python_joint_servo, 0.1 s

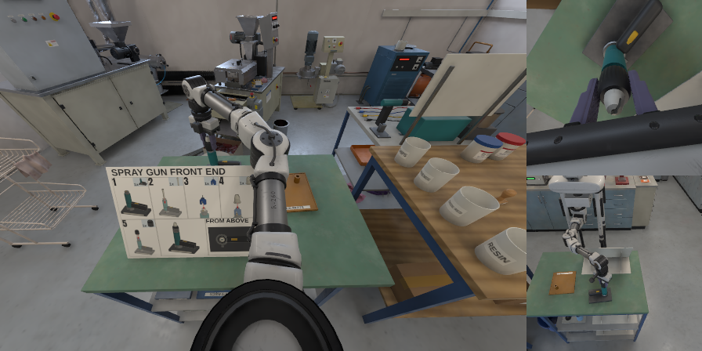R joints 5 97 -84 54 93 -99 78, 853 253 167, -1 0 -100, -48 -88 0, 37. Torso joints 659. Base. Camera 252 3 593, 71 3 -71, 4 -100 0
arm.servo_j([0.088, 1.701, -1.462, 0.945, 1.622, -1.735, 1.370])
arm.gripper.move(0.037)
torso.move(0.659)
base.move(0.000, 0.000, 0.000)

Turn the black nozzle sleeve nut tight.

arm.servo_j([0.084, 1.711, -1.481, 0.941, 1.644, -1.734, 1.876])
arm.gripper.move(0.027)
